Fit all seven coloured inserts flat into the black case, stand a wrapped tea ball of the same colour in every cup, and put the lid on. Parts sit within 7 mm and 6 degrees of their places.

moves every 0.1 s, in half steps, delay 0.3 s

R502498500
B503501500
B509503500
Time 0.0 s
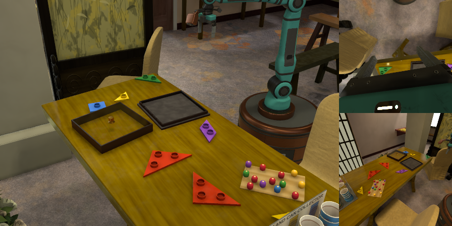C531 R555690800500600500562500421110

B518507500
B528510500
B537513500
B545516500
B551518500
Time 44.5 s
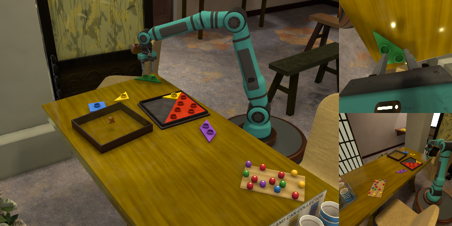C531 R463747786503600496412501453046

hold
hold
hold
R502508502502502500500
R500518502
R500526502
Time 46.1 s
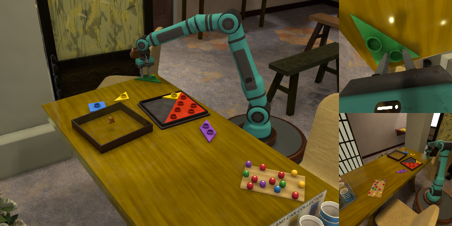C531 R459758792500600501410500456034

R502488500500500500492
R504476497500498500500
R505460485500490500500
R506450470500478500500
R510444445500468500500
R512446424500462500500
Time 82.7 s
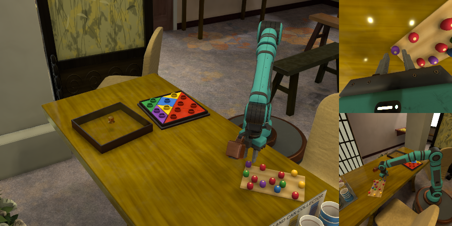C531 R585751567499600500570501428035

R499516504500500498500
R501522504
R500520502
R500512502
R500508502
hold
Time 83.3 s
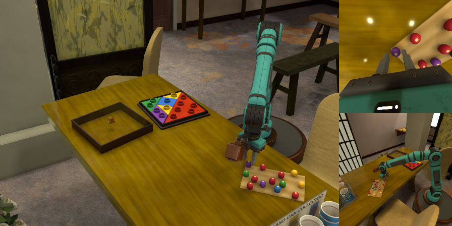C531 R585754567500600500570500428035

hold
hold
R500498502500500500497
hold
R500498502500500500497
hold
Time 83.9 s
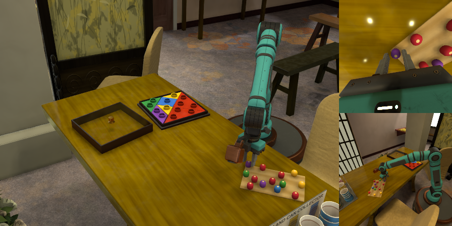C531 R585756567500600500570500428035

R501496504500500500497
hold
R500496502500500500497
hold
R500498502
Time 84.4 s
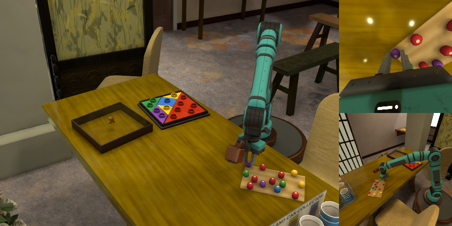C531 R585756567500600500570500428026

hold
R499492504
R499484504
R492470510
R482458522
R463448542
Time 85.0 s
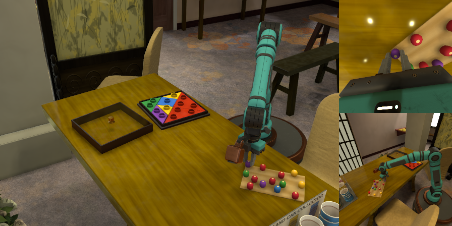C531 R585756567500600500570500428025

R443446562
R428454579
R419468589
R416482594
R414490594
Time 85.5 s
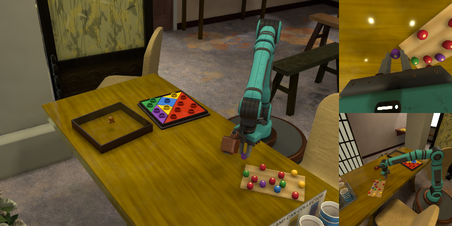C531 R579747573500600500570500428025

R412496594
R412498594
R413498596
R415496596
R415498596
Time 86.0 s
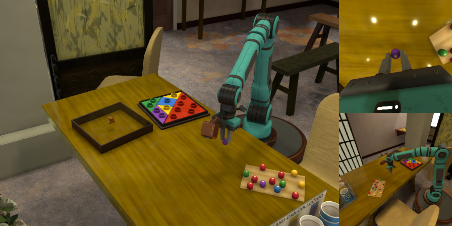C531 R560743594501600500570500428025

R412498594
R412498594
R412496594
R414498594
R414498594
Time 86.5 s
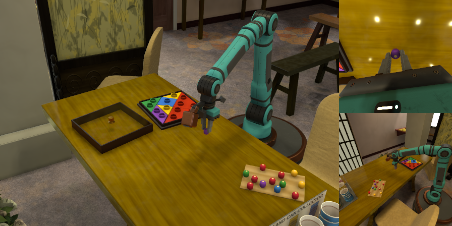C531 R540743615501600500570499428025

R414498594
R412498594
R412498592
R412498592
R414498594
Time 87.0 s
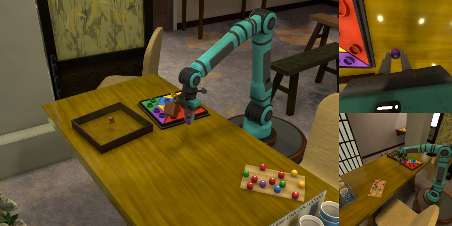C531 R520743637501600500570499428025

R414498594
R414498594
R414500592
R419504587
R429510577
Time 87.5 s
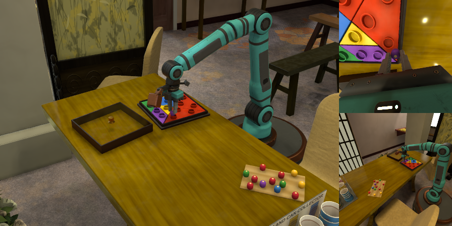C531 R500743658501600500570499428025

R446512559
R466512537
R483506518
hold
R500498502
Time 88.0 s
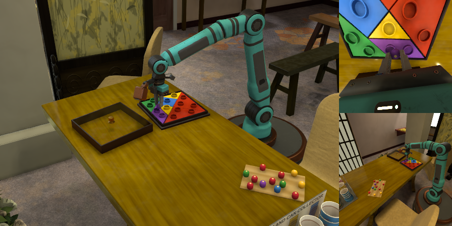C531 R483745677501600500570499428025

hold
hold
hold
R504498499
R506498497
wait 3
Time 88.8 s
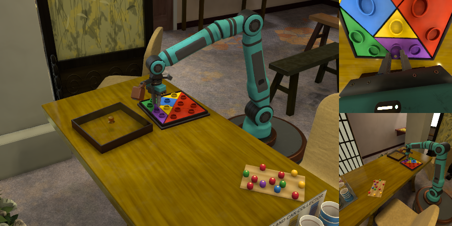C531 R480746679500600500570500428025

R502508498500500502500
R502516498502502502500
R502524498
R502522500
R502516500
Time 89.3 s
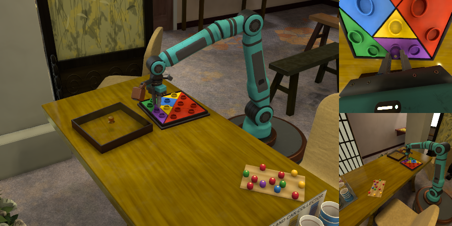C531 R481747679500600500570500428025

R502510500
hold
R502502500500500500510
hold
hold
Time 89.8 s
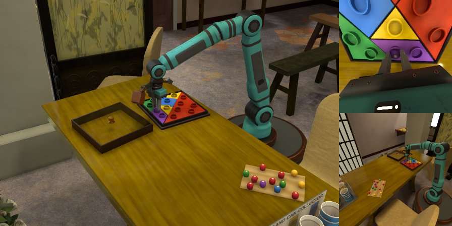C531 R481751679500600501569501428025

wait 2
R502492500
R502484500
R502472500
R504466499
R511468492
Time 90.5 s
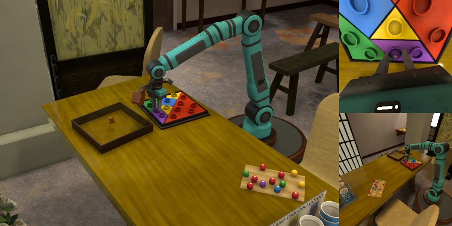C531 R481752679500600501569501428035

R521474482
R543484459
R564492439
R583496423
R591498413
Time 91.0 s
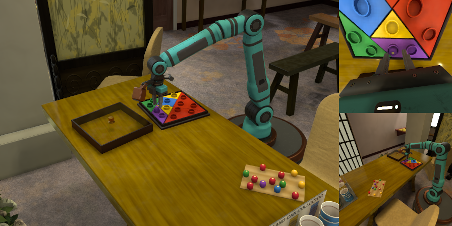C531 R483746676500600501569501428035

R597496410
R596498408
R594498408498500500500
R594498408
R594496408
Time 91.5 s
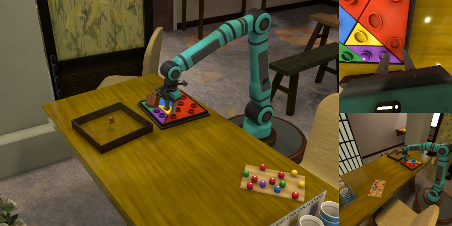C531 R502745658499600502569502428035

R596498408
R596498408
R595498410
R595498410498500498500
R594498408
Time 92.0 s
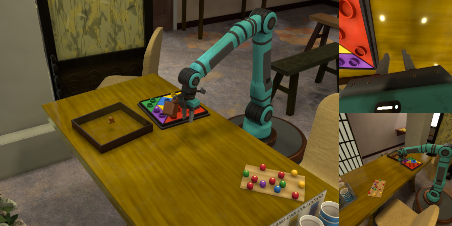C531 R523745637499600502569502428035

R594498408
R594496408
R594498408
R594498408
R594498408
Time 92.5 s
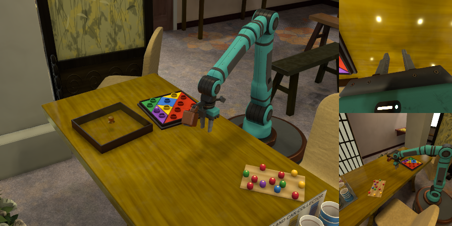C531 R544745616499600501569502428035

R594496408
R595498410
R593498411498500498500
R593498411
R592498409
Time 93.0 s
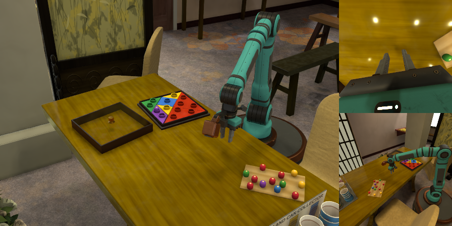C531 R566745595499600501569502428035

R594504408
R593508411
R584516421
R572520431
R550520454
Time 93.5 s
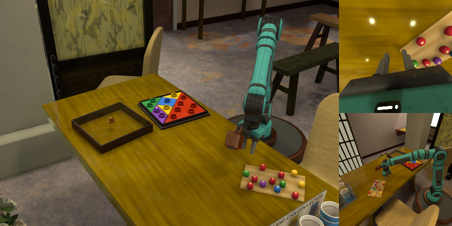C531 R587746574499600501569501428035

R528516474
R511508492
hold
hold
hold
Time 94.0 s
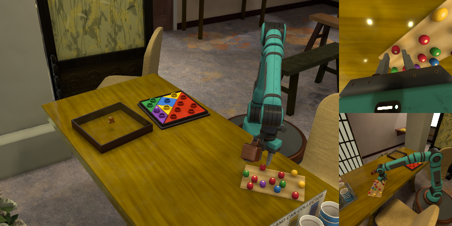C531 R600751561499600501569501428035

hold
hold
hold
R499496504
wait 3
R499506504
R499516504
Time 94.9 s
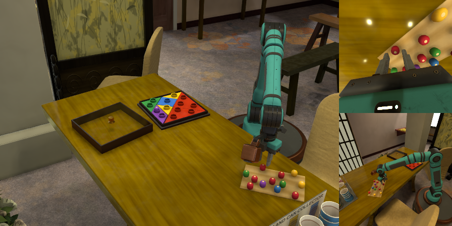C531 R600751561500600500569500428035

R499520504
R501520504
R500514502
R500508502
R500502502
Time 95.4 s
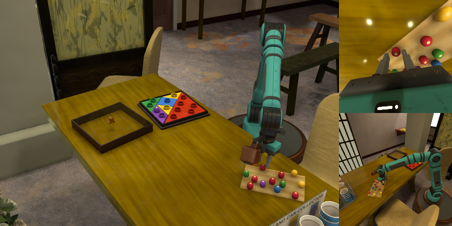C531 R599754562500600500569500428035

R500500502
R500498502500500500497
R500498502
hold
R500496502498500500497
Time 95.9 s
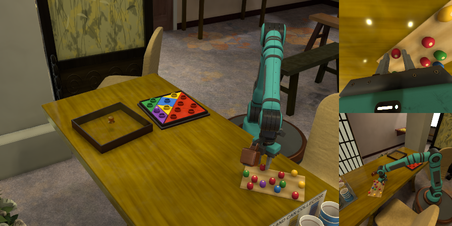C531 R599756562500600500569500428035

hold
R500496502500500500497
hold
R500498502500500500497
hold
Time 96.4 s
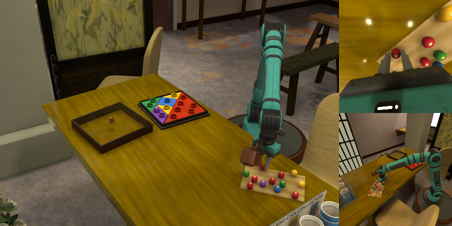C531 R599756562500600500569500428026

hold
R500496502
R501488504
R497476507
R490460522
R480448543
R463444572
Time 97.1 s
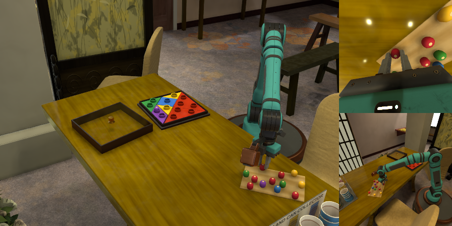C531 R600756562500600500569500428025

R451448595
R442464611
R439478618
R438490620
R438496620
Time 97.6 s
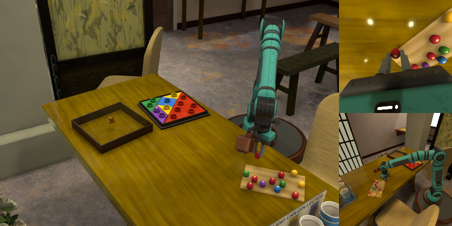C531 R594746573500600500569500428025

R438498620
R438498620
R438496622
R438496622
R438498620
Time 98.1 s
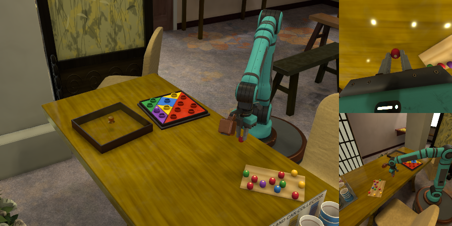C531 R579743599500600500569500428025

R438498620
R438498620
R438496620
R438498620
R435498618
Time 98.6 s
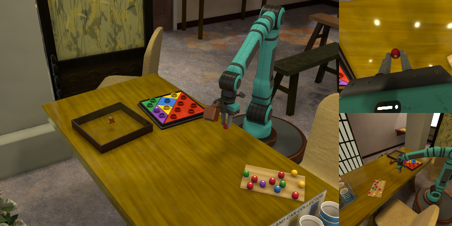C531 R565743627500600499569499428025

R436498620
R436498620
R438498620
R438498620
R438498620
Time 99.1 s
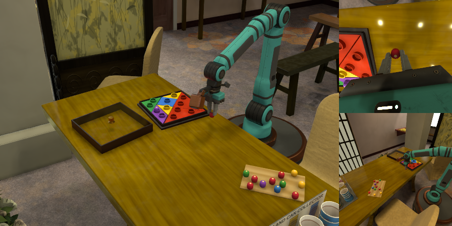C531 R551743654500600499569499428025

R438498620
R438498620
R436498620
R436498620
R437500618
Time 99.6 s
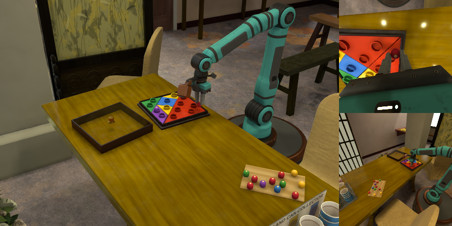C531 R537743681500600499569499428025

R444506609
R451512593
R464514566
R477510539
R491504518
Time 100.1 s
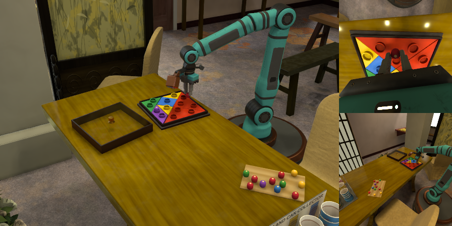C531 R523744708500600499569499428025

hold
hold
R500498500
hold
hold
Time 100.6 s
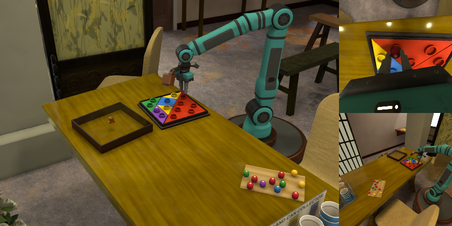C531 R518746717500600500569500428025

hold
R504498497
hold
hold
hold
R502508498498500498500
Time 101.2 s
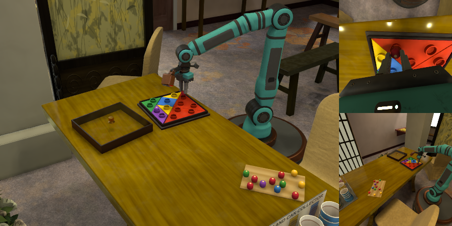C531 R518746717500600500569500428025

R504516497497500496500
R502524498
R502522500
R502516500
R502510500
hold
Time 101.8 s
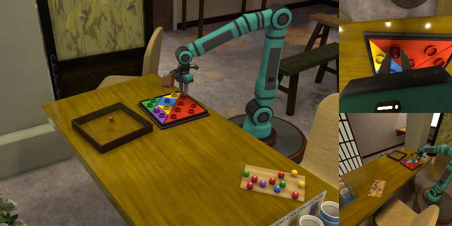C531 R518749716501600499569498428025

R502500502500500500510
hold
R502500500
R502498500
R502496500
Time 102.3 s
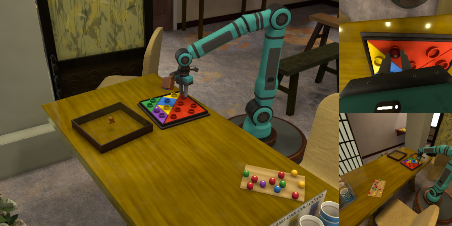C531 R518751716501600499569498428034

R502488502
R502478500
R504462499500498500500
R505452493
R510446476500496500500
R518446454500492500500
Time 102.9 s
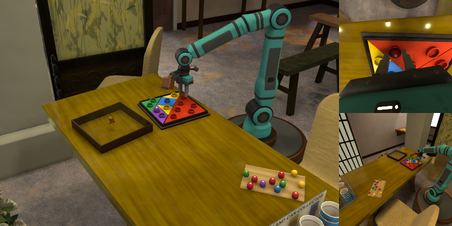C531 R518750716502600499569498428035

R531458427500490500500
R539470405500488502500
R544484390498488500500
R545492383498488500500
R546498381498488500500
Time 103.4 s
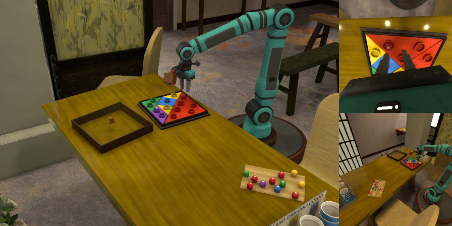C531 R521740709502600499573498431035

R546500381500488500500
R548500381498488500500
R546500381498488500500
R547498383498488500500
R547498383498488498500
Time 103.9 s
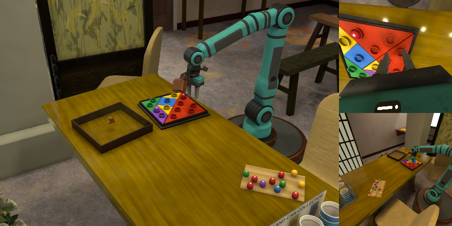C531 R530738683501600500579499439035

R546498381498488498500
R546500381498488498500
R546500381498488500500
R546500381498488500500
R546498381498488500500
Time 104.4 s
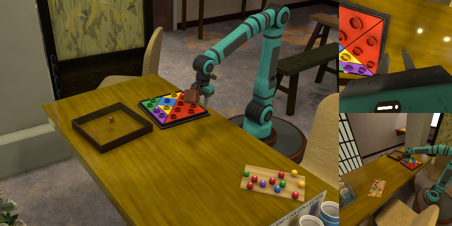C531 R541738656501600500584499447035

R546498381500488498500
R547500383500488498500
R547500383500488498500
R546500381498488500500
R546498381498488500500
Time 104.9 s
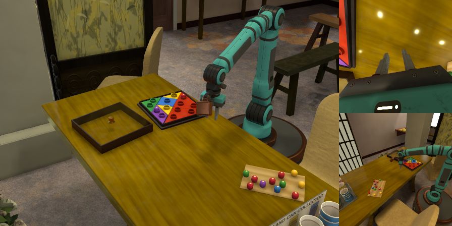C531 R551737629500600500589500455035

R546500381498488498500
R545498383498488498500
R545498383498488498500
R545500383500488500500
R545506383500488500500
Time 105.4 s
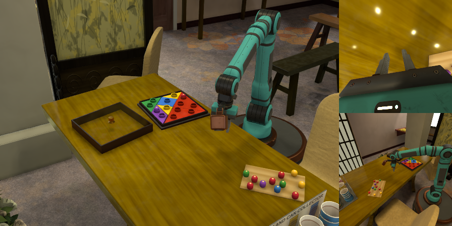C531 R561738601500600500593500464035

R545514383500488500500
R545526385498488498500
R543538388498488500500
R539546399498488500500
R534546414498490500500
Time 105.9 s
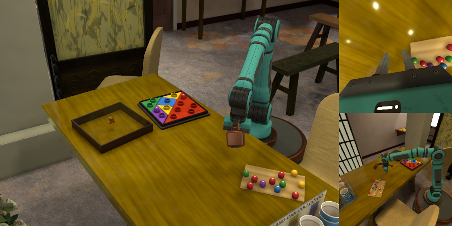C531 R571739574500600501596500473035

R522538443498492498500
R512526469
R504512489
hold
hold
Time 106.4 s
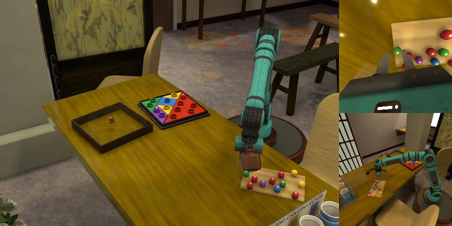C531 R579749552500600500598500482035

R500498502
hold
hold
hold
R499496504
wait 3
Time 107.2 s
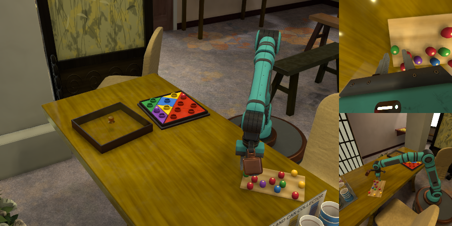C531 R580751550500600500598500483035

R501506504
R499514506502498502500
R499520506
R499518504
R501514504
R500508502
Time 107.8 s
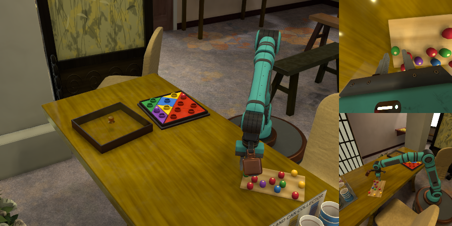C531 R580752551500600500599500483035

R500504502
hold
R500498502498500500497
hold
R500496502500500500497
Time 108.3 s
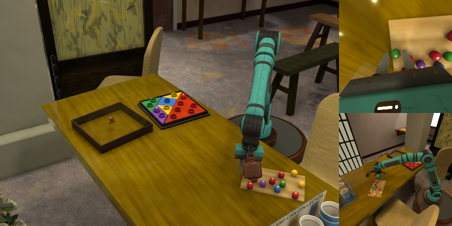C531 R580756551500600501599500483035

hold
R500498502500500500497
hold
R501496504500500500497
hold
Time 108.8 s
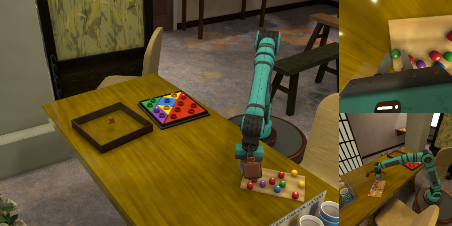C531 R580756551500600501599500483029

hold
R500488502
R498478502
R494462511
R485452525
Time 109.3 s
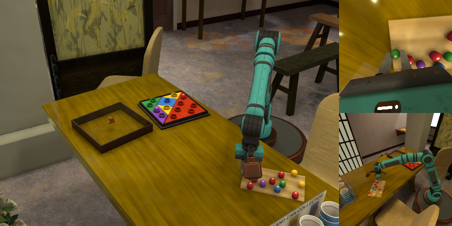C531 R580756551500600501599500483025

R469446549
R453448572
R439460593
R433474605
R429488607
